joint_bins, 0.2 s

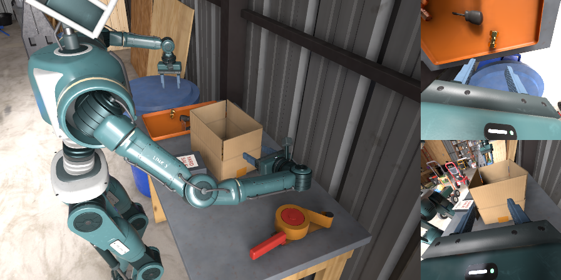R joints 42 32 -24 50 117 -101 85, 515 -216 971, -13 97 -19, 99 13 -1, 70. L joints 76 76 -87 88 87 -79 -104, 434 485 942, 1 1 -100, -90 45 0, 65. Torso joints 456. Base. Camera 41 -947 1609, 32 76 -56, 92 -39 -1

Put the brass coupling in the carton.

128 128 128 127 128 128 128 162 119 126 125 131 125 140 135 121 128 128 128 128
